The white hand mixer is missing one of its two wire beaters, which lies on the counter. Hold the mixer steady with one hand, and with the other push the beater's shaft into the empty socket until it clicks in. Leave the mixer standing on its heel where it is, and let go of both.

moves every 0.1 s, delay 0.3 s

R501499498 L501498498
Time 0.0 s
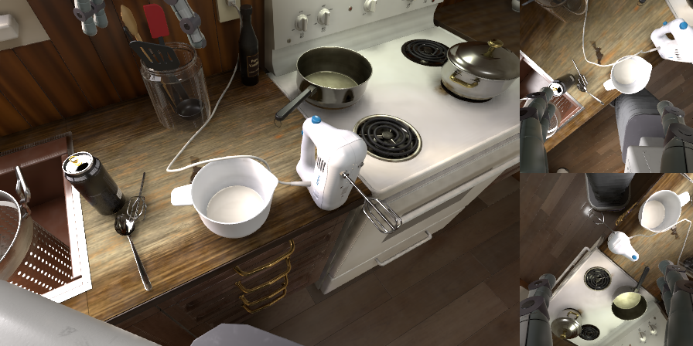C553 R549529337500600500405500531126t500425646i512574647m488574647e598488257 L463543342500600500595500469126t500575645i512426647m488426647e384502293

hold
L499499499500499500500
L496499499501498500500
L493500498501497500500
L490500498500496500500e496500494
L487501499500495500500e495499491
L486501499501494501500e493501491
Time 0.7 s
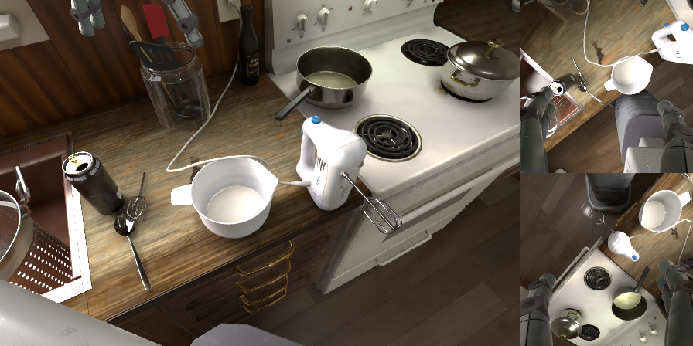C553 R549529337500600500405500531126t500425646i512574647m488574647e598488257 L461543342500600501596500472126t500575645i512426647m488426647e383503292

L484503498501493501500e492503491
L481504497500492500500e489505489
L480504497500491499500e488507487
L479505496500491499500e488508487
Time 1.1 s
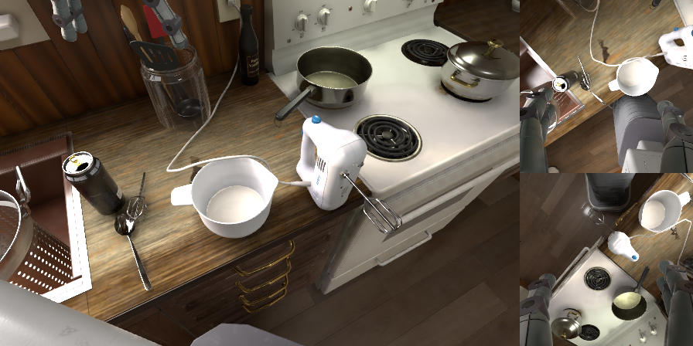C553 R549529337500600500405500531126t500425646i512574647m488574647e598488258 L456544342500600501598500479126t500575645i512426647m488426647e380503289

L478508495500490499500e487510487
L479509494499490499500e487511487
L480511493499490498500e487513487
L482513493499490498500e487515487
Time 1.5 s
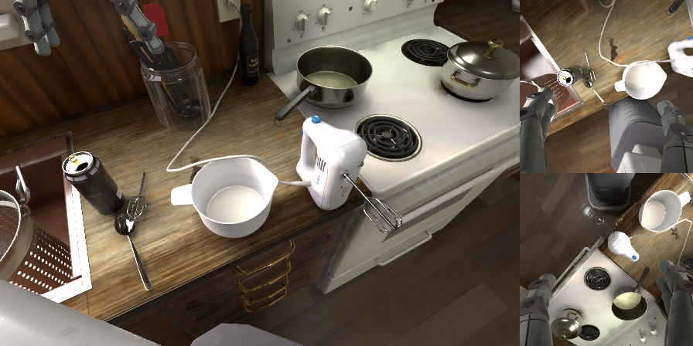C553 R549529337500600500405500531126t500425646i512574647m488574647e598488258 L445548341502600501600498495126t500575645i512426647m488426647e373508281

L484514492498491498500e488516489
L487517490497491497500e488519490
L490518490497491497500e489520492
L493519489497492497500e490522494
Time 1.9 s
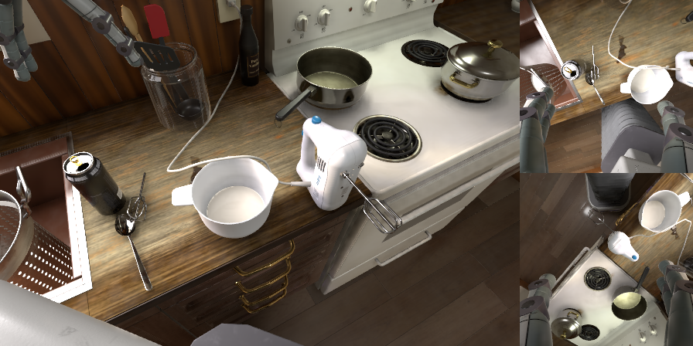C553 R549529337500600500405500531126t500425646i512574647m488574647e598488258 L437554338506600499599495510126t500575645i512426647m488426647e367516276

L497519489497494497500e491522496
L501519489497495497500e493523500
L505519488496496497500e494524503
L509519488496497497500e495526506
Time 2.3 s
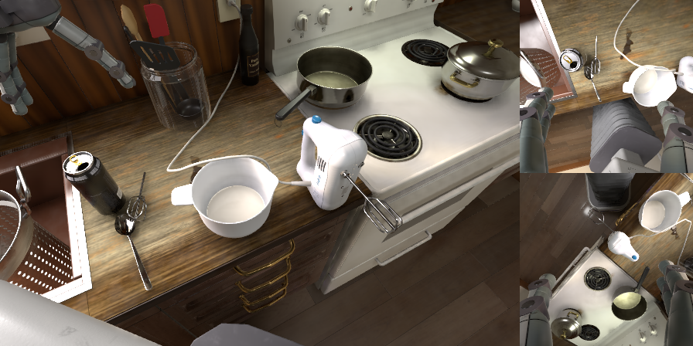C553 R549529337500600500405500531126t500425646i512574647m488574647e598488258 L434563334512599496597490522126t500575645i512426647m488426647e362526272

L512519488497498498500e497524508
L514517487497499498500e499524510
L517516486497500498500e501524513
L518515487497501499500e502521515
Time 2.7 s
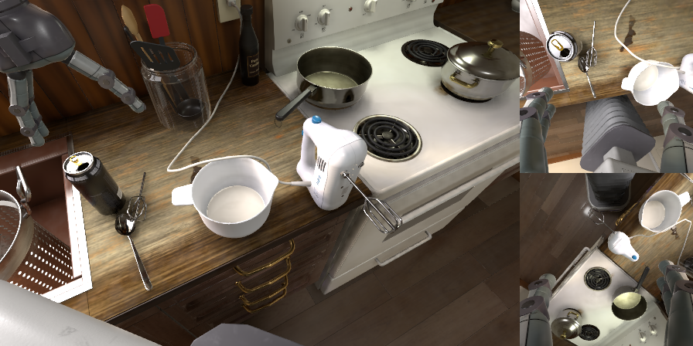C553 R549529337500600500405500531126t500425646i512574647m488574647e598488258 L437572330516598491595487527126t500575645i512426647m488426647e360536274

L519514487497501500500e504516517
L520512486498502501500e505514518
L519510486499503501500e505511517
L518509486499503501500
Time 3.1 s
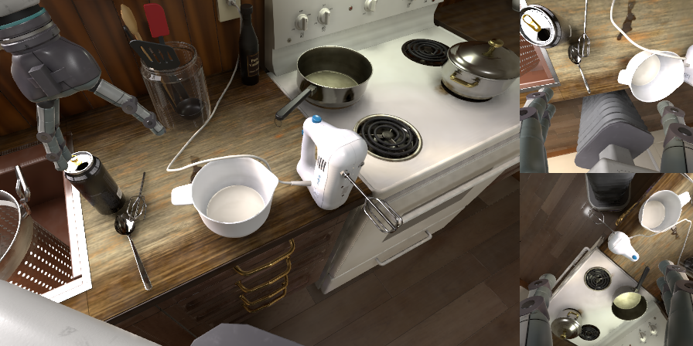C553 R549529337500600500405500531126t500425646i512574647m488574647e598488258 L444578325518597487595486527126t500575645i512426647m488426647e360543277

L516508487500502502500
L515508487500503502500e507508517
Re499500502 L514506487500503503500e507502515
L512505488501503503500e507499515
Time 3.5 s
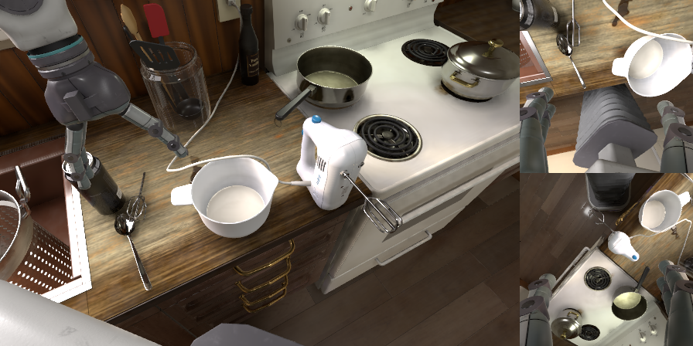C553 R549529337500600500405500531126t500425646i512574647m488574647e598488257 L452584319515598484597489524126t500575645i512426647m488426647e363549286

L512505487501503504500e507497516
L511504488501502504500e507496515
L508504490501502503500e505497511
L506504491501502503500e505498510
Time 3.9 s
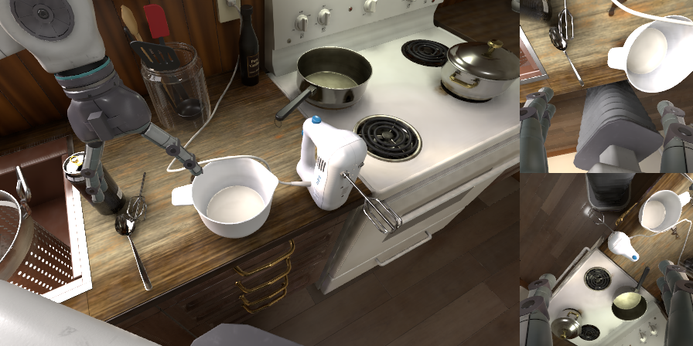C553 R549529337500600500405500531126t500425646i512574647m488574647e598488258 L457587315511598484598492520126t500575645i512426647m488426647e365550290

L504502493501502503500e505497509
L503501494501501502500e504497506
L503501494501501502500e503497506
L502501495
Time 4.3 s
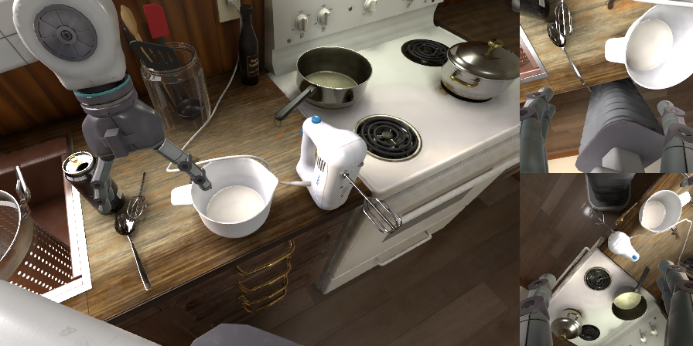C553 R549529337500600500405500531126t500425646i512574647m488574647e598488258 L460589311505599485599497517126t500575645i512426647m488426647e367549296

L502500497
hold
L501499498501500501500
hold
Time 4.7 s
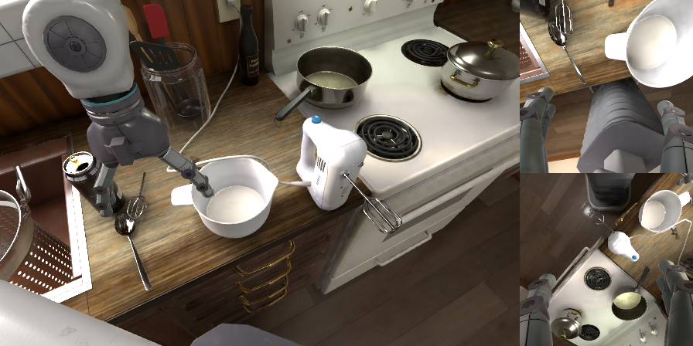C553 R549529337500600500405500531126t500425646i512574647m488574647e598488258 L460590310503599486599500515126t500575645i512426647m488426647e369548298

hold
hold
hold
L501498498
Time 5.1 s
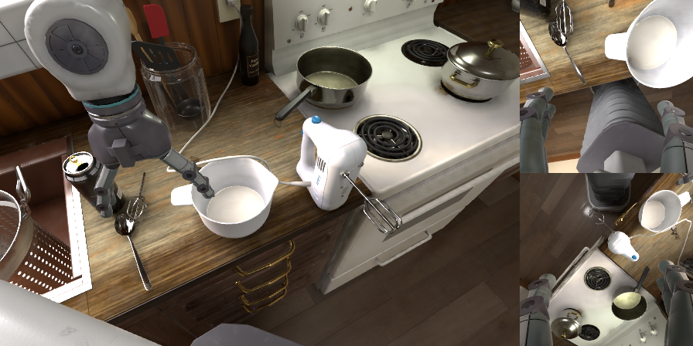C553 R549529337500600500405500531126t500425646i512574647m488574647e598488258 L460591309502599487599500515126t500575645i512426647m488426647e369548298

L501497497
hold
hold
hold
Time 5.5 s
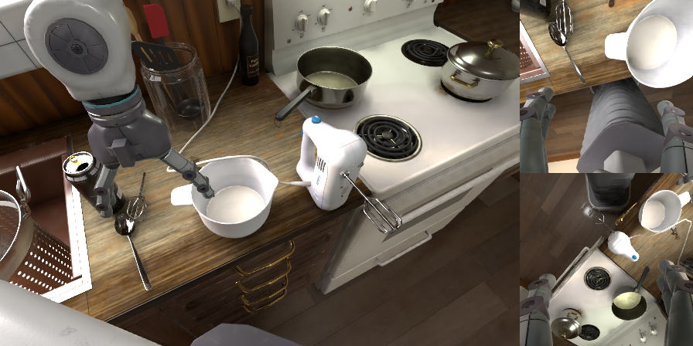C553 R549529337500600500405500531126t500425646i512574647m488574647e598488258 L461590309502599487599500515126t500575645i512426647m488426647e369548298

R501503500501493498500t500505500i500495500m500495500 L498499503t500494500i500506500m500506500
R502508503501485496500t500511500i500489500m500489500 L494499507t500489500i500511500m500511500
R503513505501477494500t500511500i500489500m500489500 L492498510t500493503i500506502m500506502
R504517507501470492500t500510499i500490499m500490499 L490498513t500501500i500500499m500500499
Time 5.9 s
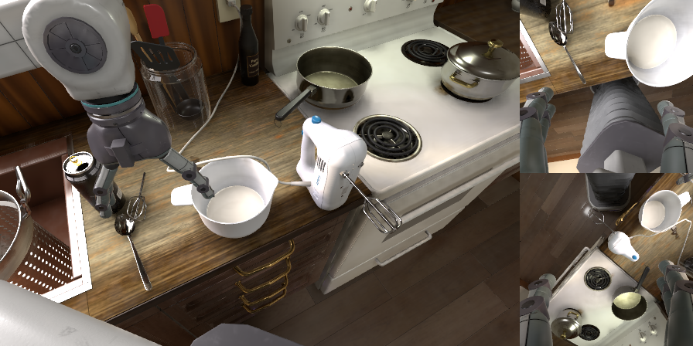C553 R549529337500600500405500530126t500425646i512573647m488573647e598488258 L460590309502599487599500515126t500575646i512426647m488426647e369547298

R505521508502464490500t500507500i500489500m500489500 L489499515t500500499i500502499m500502499
R506524509502458488500t500506500i500489500m500489500 L488500517i500502499m500502499
R506525510502456488500t500506500i500495500m500495500e503505504 L487500518t500497499i500503500m500503500
R506526510503455488500t500506500i500496500m500496500 L487502518500500500500t500493501i500506501m500506501
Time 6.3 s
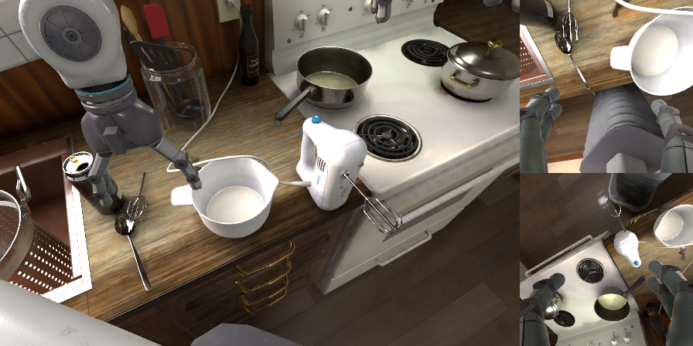C553 R551537341512599505402513484100t500440646i512557647m488557647e598491261 L456590316502599487599500515116t500568647i512434647m488434647e367548295

R507525509505457490500t500503500i500500499m500500499 L488504517t500482503i500515502m500515502
R508526509507456491500t500504501i500492500m500492500 L488507517t500499500i500502500m500502500
R508525510510456494500t500499500i500498500m500498500 L489510515t500505498i500495499m500495499
R508526510511455497500t500502499i500499500m500499500 L490512514
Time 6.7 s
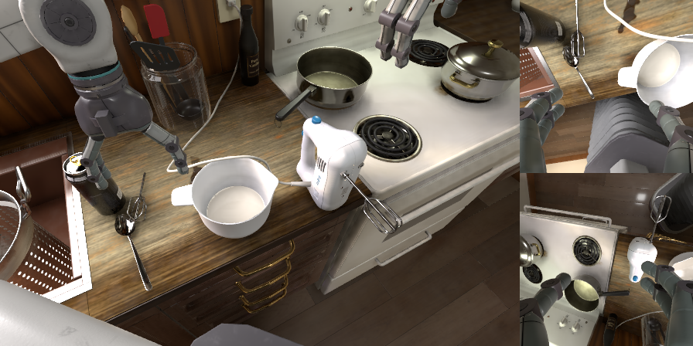C553 R553548346521596519431528434088t500446646i512551647m488551647e600493262 L450591323502599486599500515106t500562646i512439647m488439647e366549292

R509526509512456498500t500512499i500492500m500492500e540529486 L492515512t500504499
R509526509512456499500t500502500i500501500m500501500e540534485 L494517511
R508526510512456499500t500499500e538542488 L494518509
R508526511513456500500e535549490 L495519508
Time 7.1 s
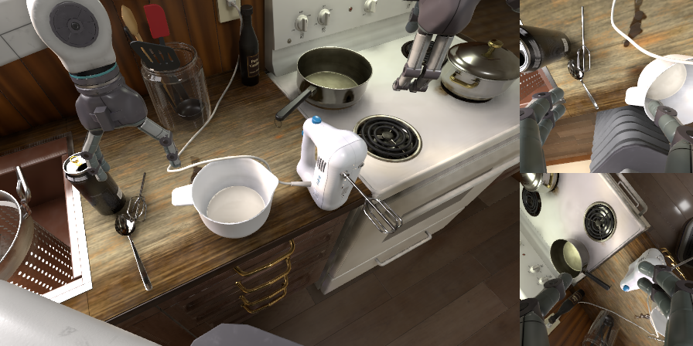C553 R556560351507590543489544411082t500448646i512548647m488548647e614501258 L445597331502599486599500515108t500563646i512438647m488438647e365550290

R509525510511458502500 L496520506
R509522510510461503500 L497518505
R507520510509464505500 L498516503
R504520509507464507500 L498517503
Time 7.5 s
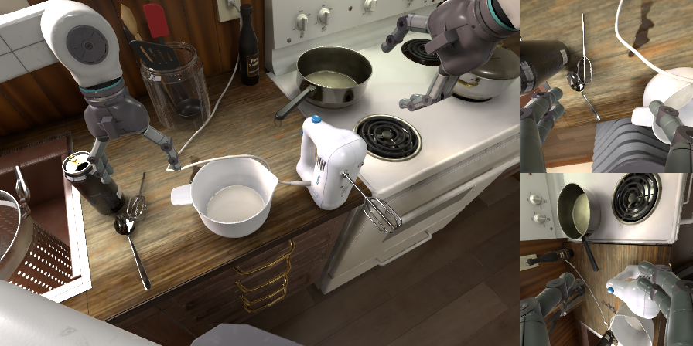C553 R558571357474581553544559432081t500450646i512548647m488548647e630518253 L442605335502599486599500515110t500564646i512437647m488437647e364551290

R501520507506463508500 L498517503
R494520504506459510500 L498517503
R485519501505457512500 L498517502
R479518499503458512500e463528545 L498515501
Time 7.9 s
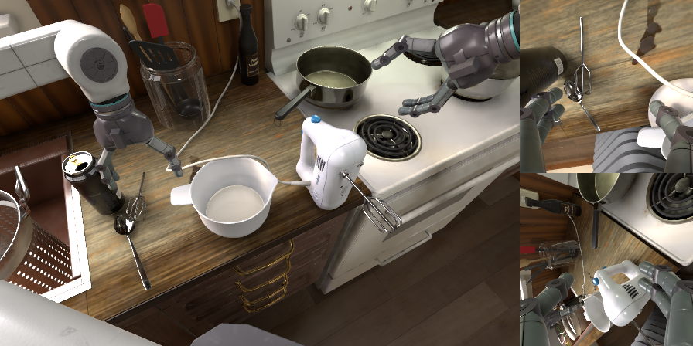C553 R560580361442572539566569470082t500450646i512549647m488549647e636540254 L441614337502599486599500515110t500564646i512437647m488437647e364552290

R476516497502463510500 L499512501
R475514495502474507500 L499508500
R477514493501485504500 L500505499
R484509494
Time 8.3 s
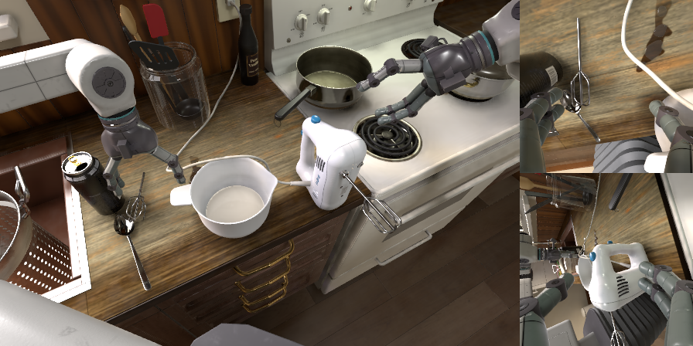C553 R552589361419559497558580514082t500450646i512549647m488549647e626557268 L440621338502599486599500515110t500564646i512437647m488437647e364553290

R490506495501498500500
R496502497
hold
R500499499
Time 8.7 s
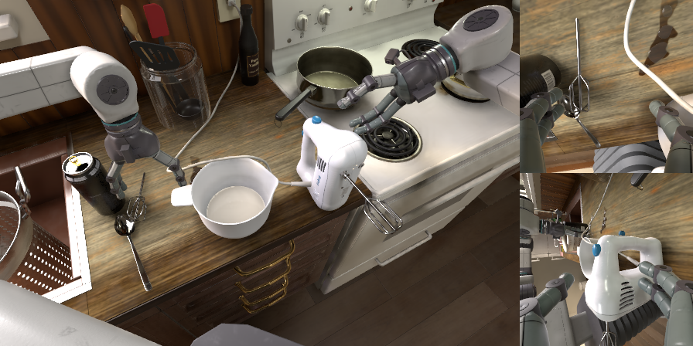C553 R543595359418554481549583527082t500450646i512549647m488549647e616562278 L441624338502599487599500515110t500564646i512437647m488437647e365553290

hold
hold
hold
R501497497
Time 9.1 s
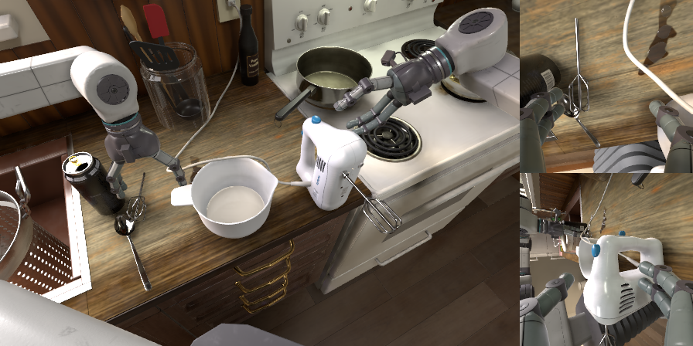C553 R543595359418554481549583527082t500450646i512549647m488549647e616563278 L440624338502599487599500515110t500564646i512437647m488437647e365553290

R501497497
hold
R501498498
hold
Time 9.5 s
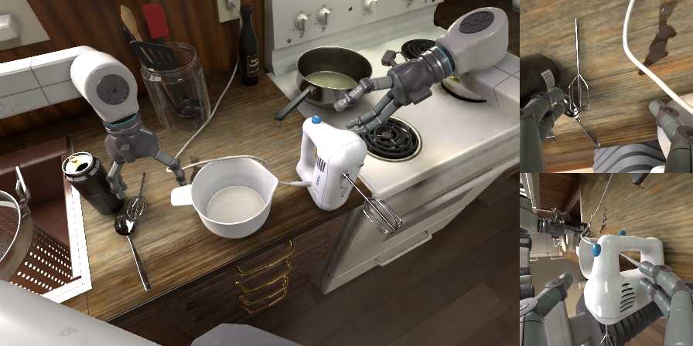C553 R543595358418555481549583527082t500450646i512549647m488549647e616562278 L441624338502599487599500515110t500564646i512437647m488437647e365553290

hold
R496502497t500505500i500495500m500495500 L500502499
R490507496t500506500 L499506499
R484511495i500495500m500495500 L499509500
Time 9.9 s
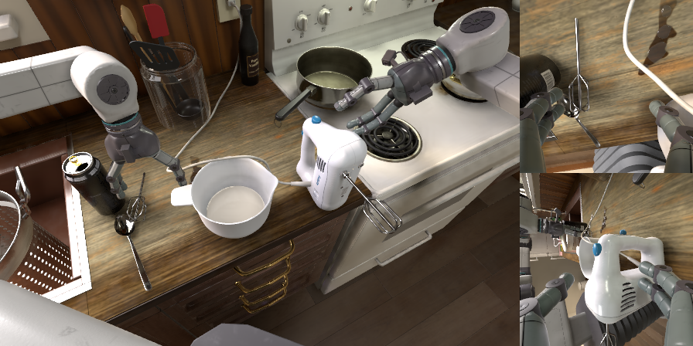C553 R543595358418555481549583527082t500450646i512549647m488549647e616562277 L441624338502599487599500515110t500564646i512437647m488437647e365553290

R481512494i500495500m500495500 L499510500
R483511495i500495500m500495500 L499512500
R486509495t500502500i500495500m500495500 L499514500
R490505496t500504500i500495500m500495500 L499513500
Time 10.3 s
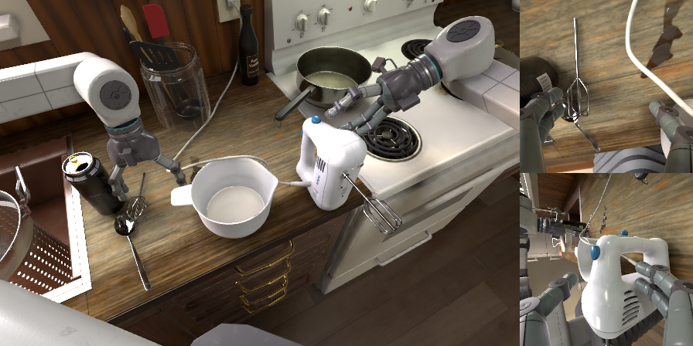C553 R538599357418554481549583527071t500455646i512544647m488544647e615564278 L440627339502599486599500515110t500564646i512437647m488437647e365553291

R494503496t500505500i500495500m500495500 L500511500
R498501497t500505500i500495500m500499500 L500508500
Rt500505500i500495500m500501500 L500507500
R500499498t500505500i500495500m500501500 L500505500
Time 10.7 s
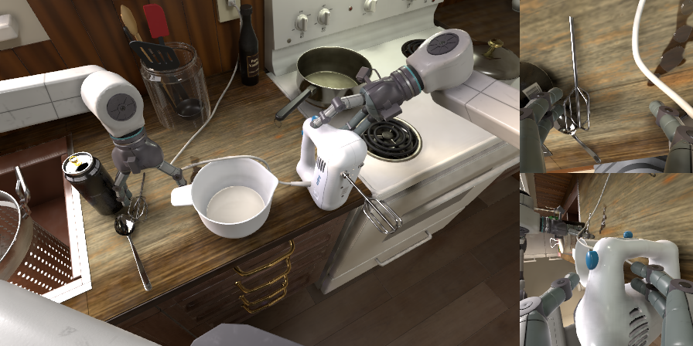C553 R532603355418555481549583527062t500459646i512537647m488539647e614567278 L439634340502599486599500515110t500564646i512437647m488437647e365554292

Rt500505500i500495500 L501503499
Rt500505500i500495500
R500499499t500505500i500499500
Rt500501500 L500498499
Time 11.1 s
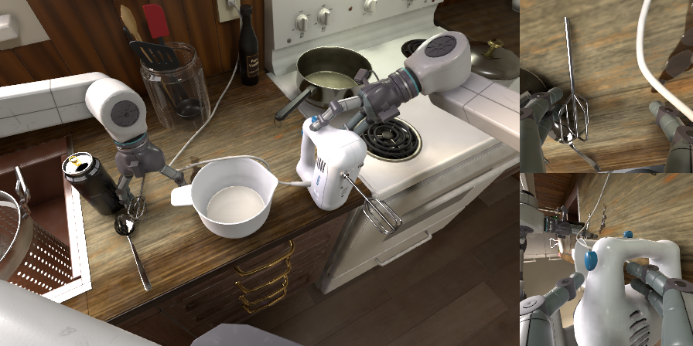C553 R531603355418555481549583527054t500465646i512532647m488539647e614567278 L439637340502599487599500515110t500564646i512437647m488437647e366555292

R500498498t500511497i500491498m500491499
Rt500523493i500481495m500481497
Rt500531488i500474492m500475494
Lt500491500i500508500m500509500
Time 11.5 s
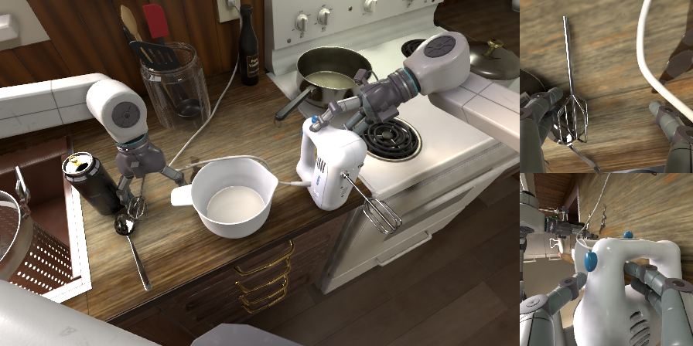C553 R531603355418555481549583527050t500468645i512531647m488538647e614567278 L439637340502599487599500515110t500564646i512437647m488437647e366555293

Rt500531488i500473492m500475494 Lt500478503i500522502m500522502
Lt500472503i500522502m500522502
Lt500472501i500522500m500522500
Lt500472498i500521499m500521499
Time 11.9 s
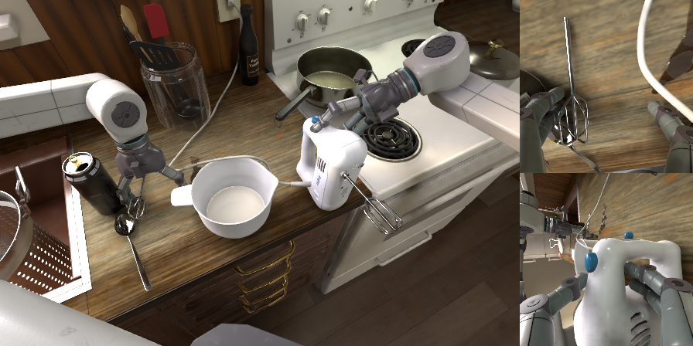C553 R531603355418555481549583527046t500470645i512530646m488536646e614567278 L439637340502599487599500515092t500555647i512446647m488446647e366555292

Lt500474496i500519498m500519498
Lt500477495i500517498m500517498
Lt500484496i500516498m500516498
Li500515498m500515498
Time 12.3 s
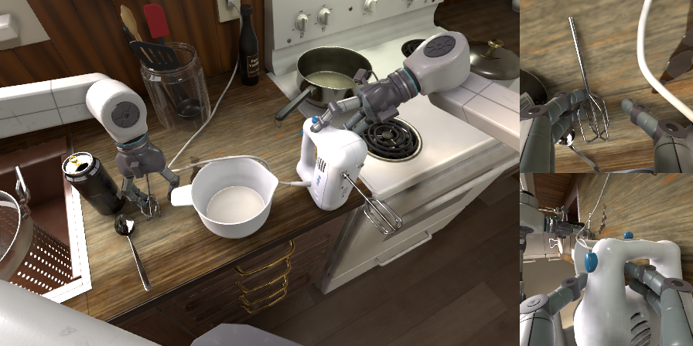C553 R531603355418555482549583527046t500470645i512529646m488536646e614567278 L439637340502599487599500515037t500524647i512470648m488470648e366555292

Lt500492498i500515497m500514497
Lt500489496i500516496m500515496
Lt500484493i500515495m500516494
Lt500480491m500518493
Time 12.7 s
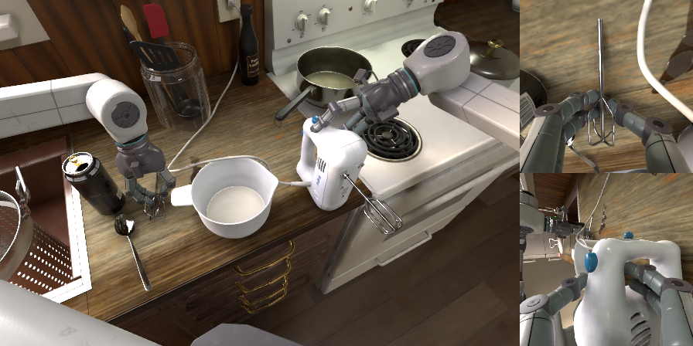C553 R531603355418555482549583527046t500470645i512529646m488536646e614567278 L439637340502599487599500515006t500508645i512485647m488486646e366555292

Lt500493497i500504498m500503499
L501493498t500485492i500513494m500511495
L500486498t500475485i500522490m500520490
L500475497t500472482i500525488m500524488
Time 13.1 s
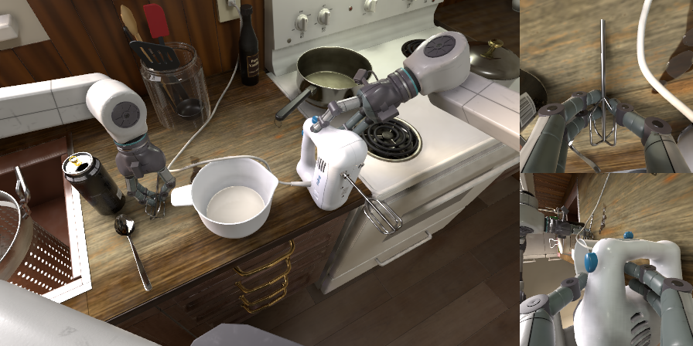C553 R531603355418555482549583527046t500470645i512529646m488536646e614567278 L439637340502599487599500515005t500509646i512486647m488488646e366555292

L500465496t500473483
L499453496
L500446496
L503444494
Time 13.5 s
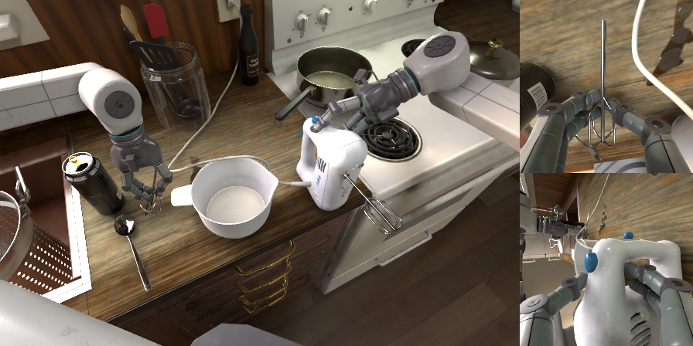C553 R531603355418555481549583527046t500470645i512529646m488536646e614567278 L439628339502599487599500515003t500508645i512487646m488488646e365553290

L507446493
L514453492499500501500
Re498501501 L521458492500499502500e512492522
L529466491500498503500
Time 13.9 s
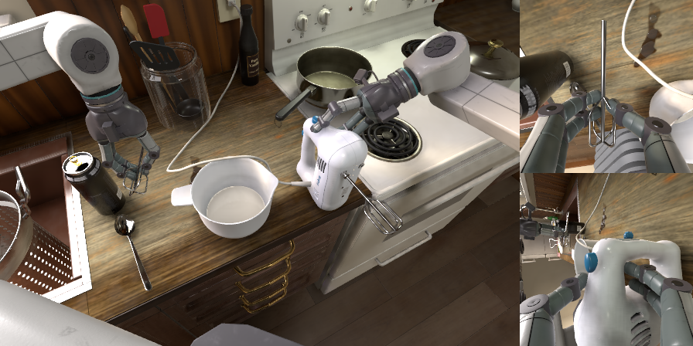C553 R531603355418555482549583527046t500470645i512529646m488536646e614567278 L440607338502599487599500515003t500508645i512487646m488488646e364551288

L536473489500498504500
L544482487499497504500
L550487487500497504500
L555492486500497504500e543489544
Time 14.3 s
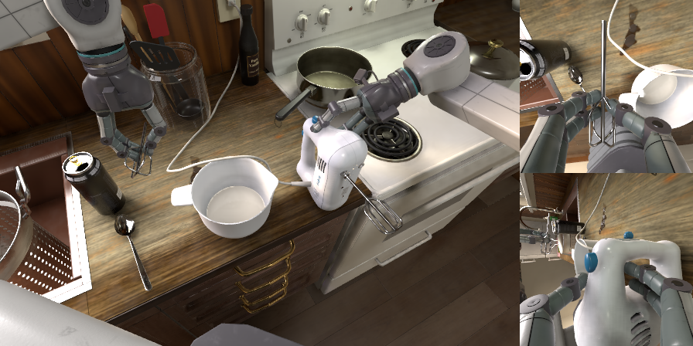C553 R531603355418555481549583527046t500470645i512529646m488536646e614567278 L450591335499599487598503517003t500508645i512487646m488488646e368548296

L559494485500497504500e552486544
L561495484500496504500e558488541
L561496484500496504500e562490536
L560496485500497505500e565488530
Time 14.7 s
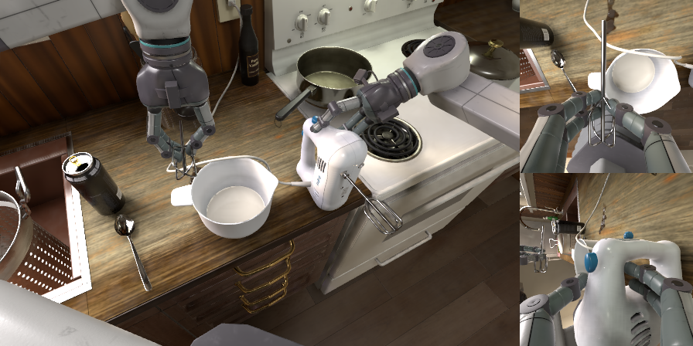C553 R531603355418555481549583527046t500470645i512529646m488536646e614567278 L472586329493599486597510522003t500508645i512487646m488488646e383544314

L559496485501497504500
L560496484501496504500
L559496485500496504500
L559496485500497504500e567483503
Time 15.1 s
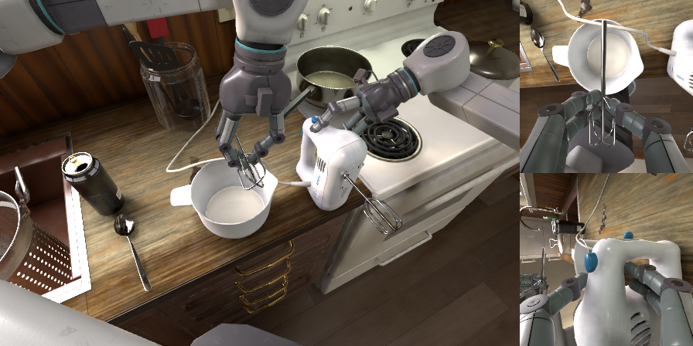C553 R531603355418555481549583527046t500470645i512529646m488536646e614567278 L498585323486598486595517527003t500508645i512487646m488488646e409538330

Re498498502 L559496485501497504500e566479495
L559495485501497504500e567489492
L559495485501497504500e566495487
L557498486500496504500e564500482
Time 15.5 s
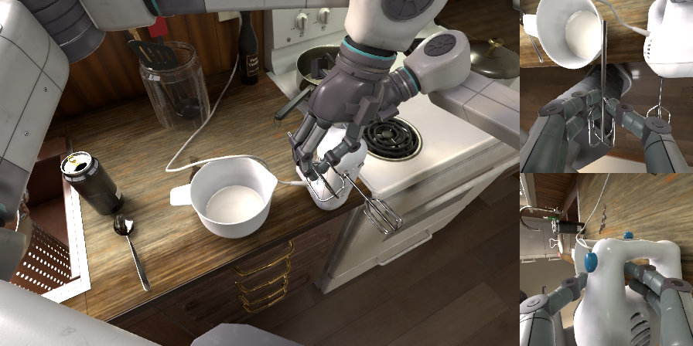C553 R530603355418555481549583527046t500470645i512529646m488536646e614566278 L524583317480597485592524532003t500508645i512487646m488488646e439532335

L554500487500496503500
L545508490501497503500
L534517492501498502500
L522525496500499501500
